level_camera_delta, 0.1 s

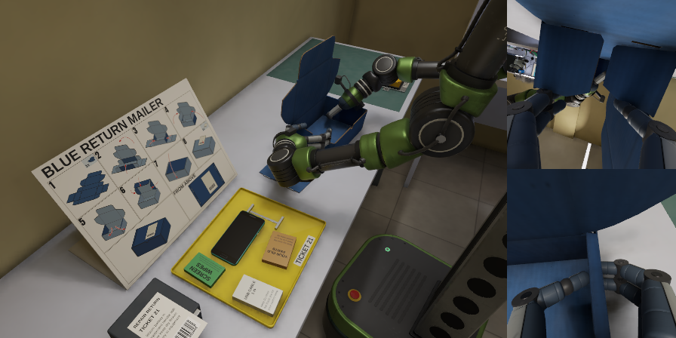R 274 648 1032, -44 80 41, 62 -7 78, 7, tips 0 -10 127, 12 14 130, -12 13 130. L 186 581 832, 69 12 72, -73 12 67, 69, tips 0 41 145, 12 -45 147, -12 -45 147. Base. Camera 667, 1 66 75, 100 -1 0

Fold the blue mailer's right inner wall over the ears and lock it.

R497494500500498507501t500499500i500499499m500499499 L501510500499500500504t500505501i500499500m500500500 B500500500
